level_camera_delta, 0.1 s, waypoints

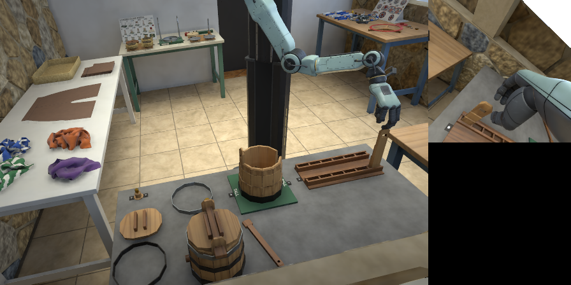R 653 674 1065, -1 100 0, 17 0 -99, 28, tips 19 33 148, 31 80 150, 8 80 150, -13 48 80. Base. Camera 935, -4 56 83, 100 8 0

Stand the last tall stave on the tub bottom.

R517520501500500499499t500500500i500500500m500500500r500500499 B500500500
